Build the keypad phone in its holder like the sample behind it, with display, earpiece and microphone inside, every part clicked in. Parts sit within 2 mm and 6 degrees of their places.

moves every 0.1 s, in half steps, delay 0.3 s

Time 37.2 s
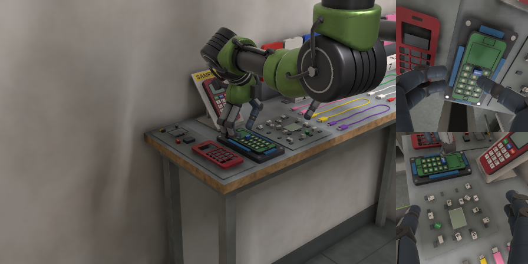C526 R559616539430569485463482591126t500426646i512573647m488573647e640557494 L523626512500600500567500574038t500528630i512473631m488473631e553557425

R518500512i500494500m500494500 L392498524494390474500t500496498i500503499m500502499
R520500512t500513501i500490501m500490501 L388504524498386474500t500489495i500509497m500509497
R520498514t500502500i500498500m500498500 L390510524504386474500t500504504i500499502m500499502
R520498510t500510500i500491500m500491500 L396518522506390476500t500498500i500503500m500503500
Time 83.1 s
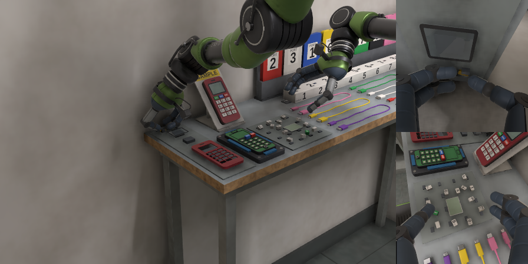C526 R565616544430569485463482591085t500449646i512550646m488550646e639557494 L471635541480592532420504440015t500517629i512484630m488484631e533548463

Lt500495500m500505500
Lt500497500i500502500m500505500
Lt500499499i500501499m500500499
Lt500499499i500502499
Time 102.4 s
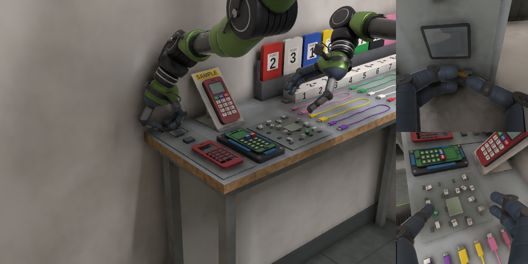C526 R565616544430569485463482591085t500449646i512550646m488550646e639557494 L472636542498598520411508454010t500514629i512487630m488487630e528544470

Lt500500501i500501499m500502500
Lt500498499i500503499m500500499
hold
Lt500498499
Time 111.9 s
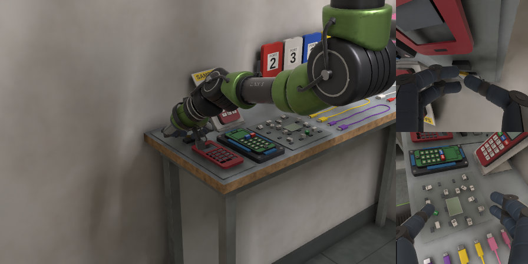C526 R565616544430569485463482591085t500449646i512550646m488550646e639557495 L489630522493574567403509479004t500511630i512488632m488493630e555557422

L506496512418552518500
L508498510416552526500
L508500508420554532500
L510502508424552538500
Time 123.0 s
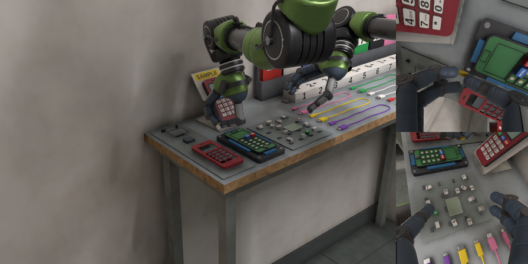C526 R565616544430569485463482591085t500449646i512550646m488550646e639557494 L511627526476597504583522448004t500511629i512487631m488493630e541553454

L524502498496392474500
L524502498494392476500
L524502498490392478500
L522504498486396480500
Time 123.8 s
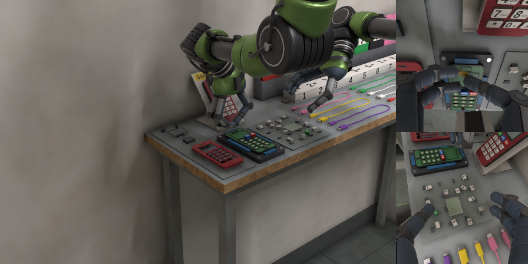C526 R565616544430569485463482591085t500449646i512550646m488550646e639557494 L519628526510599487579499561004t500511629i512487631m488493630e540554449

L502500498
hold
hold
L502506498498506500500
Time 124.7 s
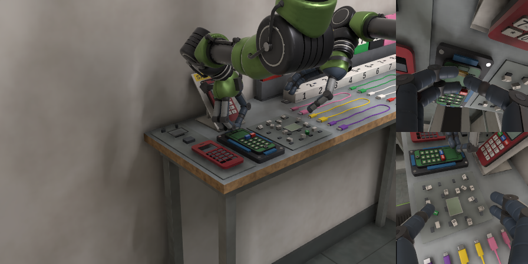C526 R565616544430569485463482591085t500449646i512550646m488550646e639557494 L520630526518597482567501574004t500511629i512487631m488493630e539554450

Lt500503500i500498500m500497500
Lt500504500i500496500m500496500
Lt500505500m500493500
Lt500504500i500499499
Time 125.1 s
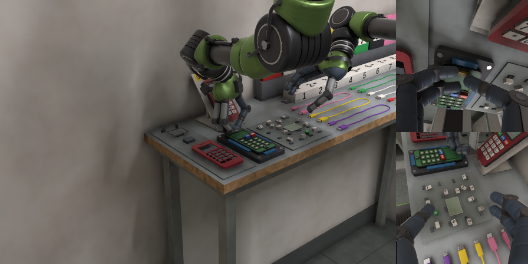C526 R565616544430569485463482591085t500449646i512550646m488550646e639557494 L520631526517597482568501574006t500512629i512486631m488492630e539553450

hold
Lt500504500i500498500m500495501
L502492498t500511500i500489500m500488501
L500484496502500502500t500512500i500488500m500488501
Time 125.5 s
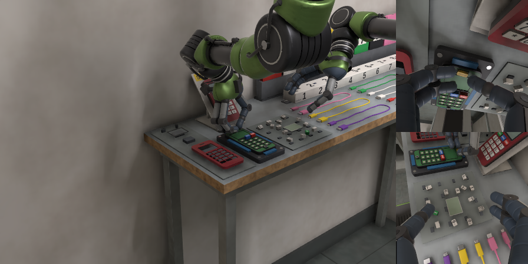C526 R565616544430569485463482591085t500449646i512550646m488550646e639557494 L520631526517597482568501574015t500517630i512484631m488485630e539553450

L490480488512500512500m500491500
L480480480524500522500
L476486474528500528500t500501500
L478490476526500526500
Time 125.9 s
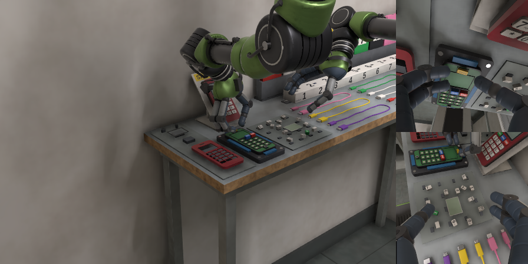C526 R565616544430569485463482591085t500449646i512550646m488550646e639557494 L520629526515598484568501574037t500528630i512473631m488474631e540554448

L484494484516500516500
L492496492508500508500
hold
L500500500
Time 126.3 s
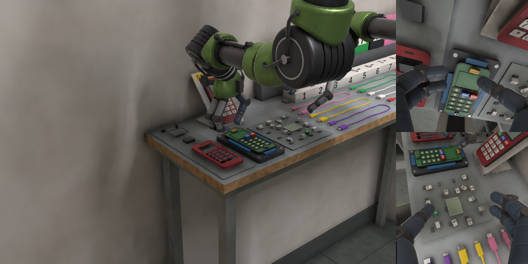C526 R565616543430569485463482591085t500449646i512550646m488550646e639557494 L516627523502600498567500574040t500529630i512472631m488472631e545556439

hold
L500502498500502500500
L498510496500510500500
L496520496500516500500
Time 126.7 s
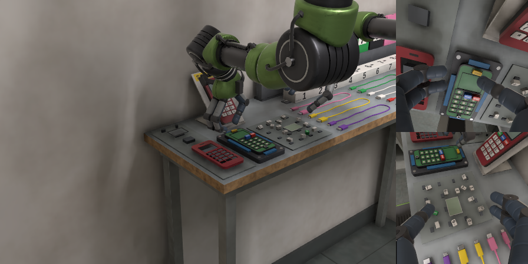C526 R565616544430569485463482591085t500449646i512550646m488550646e639557495 L515627523500600500567500574040t500529630i512472631m488472631e547557436

L496522498500514500500
L498516500
L500510498500494500500
L504506496500484500500
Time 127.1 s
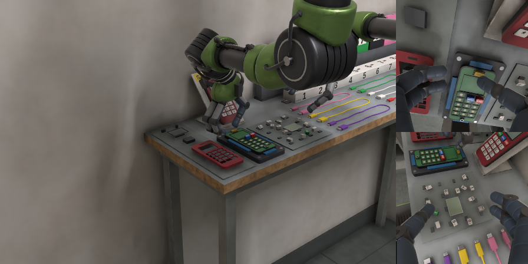C526 R565616544430569485463482591085t500449646i512550646m488550646e639557494 L514630522500600500572500569040t500529630i512472631m488472631e546556438

L504508494
L504510494500492500500
L502520496
L502530496
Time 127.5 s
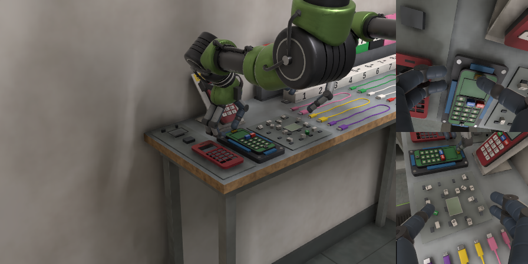C526 R565616544430569485463482591085t500449646i512550646m488550646e639557495 L514631523500600500569500572039t500528629i512472631m488472631e546556438

L500530494t500502502
Lt500504504
L498524492
Lt500506506
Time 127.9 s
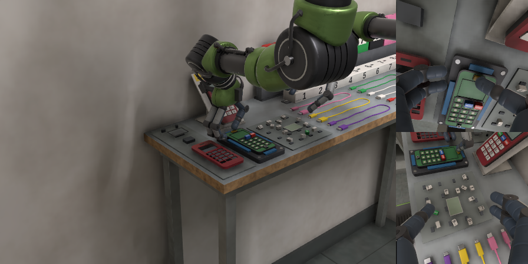C526 R565616543430569485463482591085t500449646i512550646m488550646e639557495 L515632523501600502568498573037t500526626i512472631m488472631e546556437

Lt500506507
L498520492t500507508
L498502492t500508508
L500484494
L502476496t500508506
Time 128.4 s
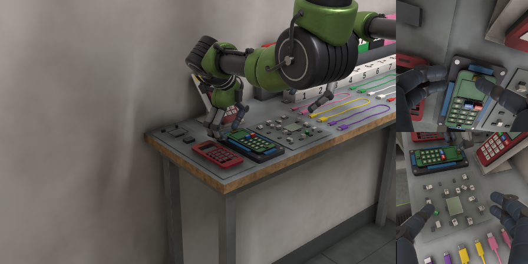C526 R565616543430569485463482591085t500449646i512550646m488550646e639557495 L515632523501600502568497573037t500526626i512472631m488472631e546556438

L506474502
L506478502t500500499
Lt500496496
Lt500495496
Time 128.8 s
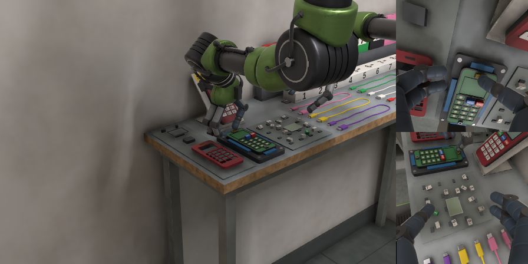C526 R565616544430570485463482591085t500449646i512550646m488550646e639557495 L515630522501600501568499573043t500532633i512472631m488472631e546557437

hold
hold
hold
hold
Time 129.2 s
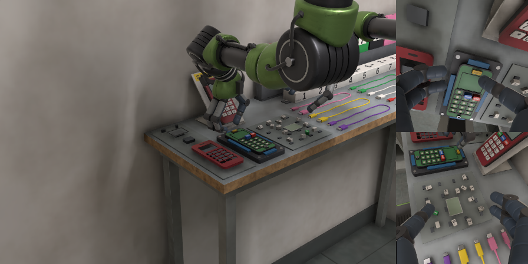C526 R565616544430569485463482591085t500449646i512550646m488550646e639557494 L515627523500600500568500573041t500530630i512472631m488472631e547557436

R502498490500512494500t500507498i500491497m500491497 L498486490502520512500
R504496480502524488500t500511493i500488492m500488492 L496472480504542526500
R500496470502536482500t500512490i500487488m500487488 L494460464512566540500
R492498468500542478500t500513486i500487487m500487487 L490456450518582546500
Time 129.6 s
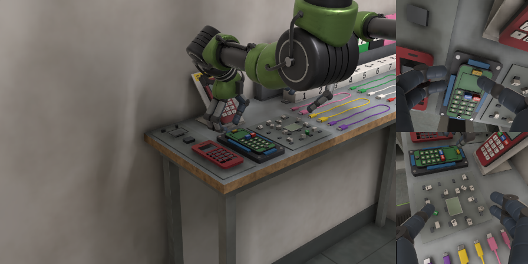C526 R565616544430569485463482591085t500449646i512550646m488550646e639557495 L515627523500600500568500573040t500529630i512472631m488472631e547557436

R482500472498548474500t500512490i500488492m500488492 L486462440524590548500
R474504478496550474500t500511494i500489496m500489496 L480468434530592546500
R470508486494550474500t500510498i500490499m500490499 L478476432536594542500
R468510494492550476500t500512499i500488499m500488499 L476480430542594538500
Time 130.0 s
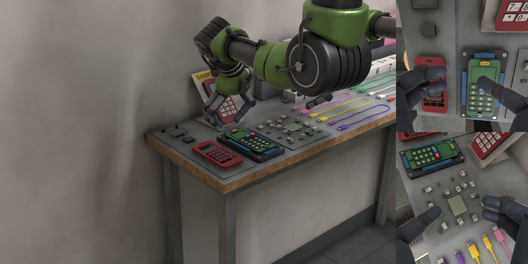C526 R564616540435576498478485596053t500463636i512534635m488534635e644557487 L513622518482598509587512547040t500529630i512472631m488472631e551557429

R468512498490550478500t500504498i500497499m500497499 L476486430546592530500
R468512502488548478500t500502500i500498500m500498500 L474490430550590524500
R470514504486548478500t500504498i500498499m500498499 L474496432552590516500
R472514506486548480500t500501500i500499500m500499500 L474500432554590510500
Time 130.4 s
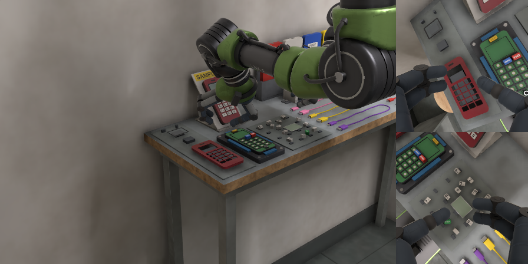C526 R560617538450586513506489599026t500477630i512521631m488521631e648556486 L509617507471586543595532499040t500529630i512472631m488472631e561556415

R472516508484548480500t500504500i500496500m500496500 L476500444546576504500
R472518508482548482500t500508496i500493497m500493497 L482502458536558500500
R474518510480550482500t500500501i500499501m500499501 L488502474520536498500
R476520510480550484500t500505498i500496499m500496499
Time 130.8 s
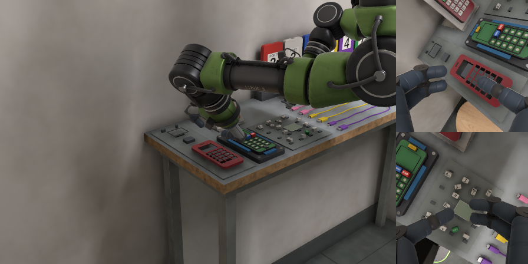C526 R555620539467593518534493594019t500481628i512518630m488518630e645557491 L505615496496565576580548463040t500529630i512472631m488472631e568555419

R478520514478550486500t500512493i500490496m500490496
R478520514478550488500t500500501i500499500m500499500
R480520516476550490500t500495504i500504502m500504502
R482522516476550492500
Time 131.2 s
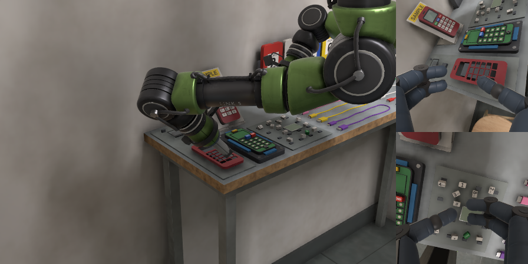C526 R550623541483597515559498580012t500485628i512514630m488514630e639557496 L503615490518551584569555452040t500529630i512472631m488472631e560557425

R484518514480542494500
R490514510484532496500
R494506504490518498500
hold
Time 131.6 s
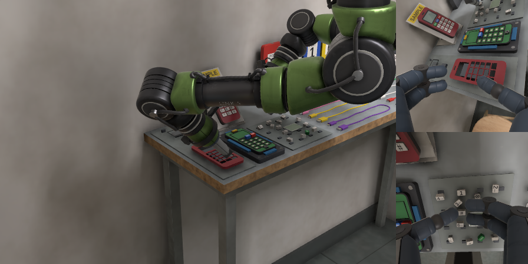C526 R546627543493600504581503559011t500486629i512513630m488513630e633557500 L503615490518552584568555451040t500529630i512472631m488472631e560557425

R502500500
hold
hold
R500510500
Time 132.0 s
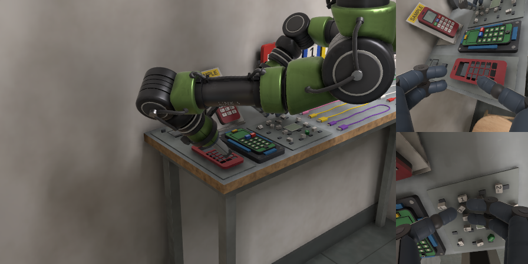C526 R545629544495600497589505546013t500485629i512515630m488515630e630557502 L503615490518552584568555451040t500529630i512472631m488472631e560557425

R500520498502498500500
R502524498
R502522500500498500500
R502514500
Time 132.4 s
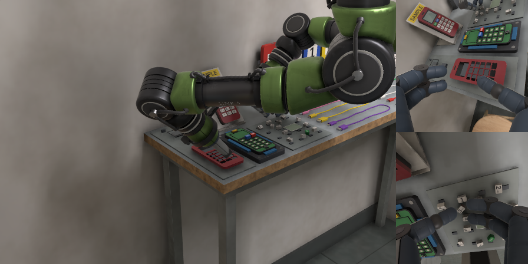C526 R545630544495600497589506546013t500485629i512515630m488515630e630556502 L503615490518552584568555451040t500529630i512472631m488472631e560557425

R502508500
R502504498
hold
hold
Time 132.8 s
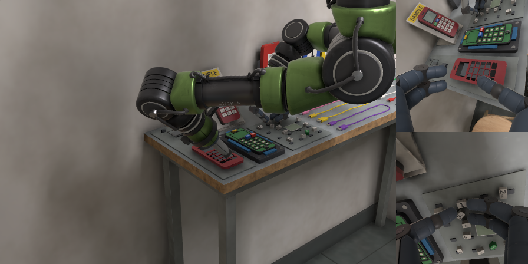C526 R545634544495600497588505547013t500485629i512515630m488515630e629556503 L503615490518552584568555451040t500529630i512472631m488472631e560557425

Rt500504500i500496500m500496500
Rt500505500
Rt500505500i500495500m500495500
Rt500505500i500495500m500495500
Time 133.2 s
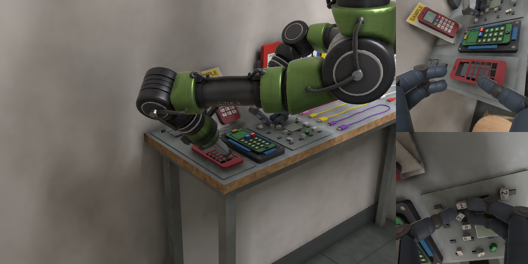C526 R545634544495600497588505547013t500485629i512514630m488514630e629556503 L503615490518552584568555451040t500529630i512472631m488472631e560557425

Rt500499500i500501500m500495500
Ri500500499m500495500
Rt500502499i500498499m500501500
Rm500501499
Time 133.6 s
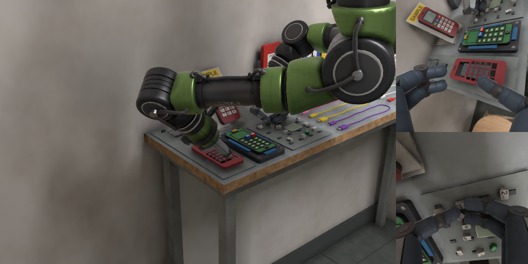C526 R545634544495600497588505547003t500489630i512511631m488508630e629556503 L503615490518552584568555451040t500529630i512472631m488472631e560557425

R502498500m500502500
R502492500
R500484496
R490474480
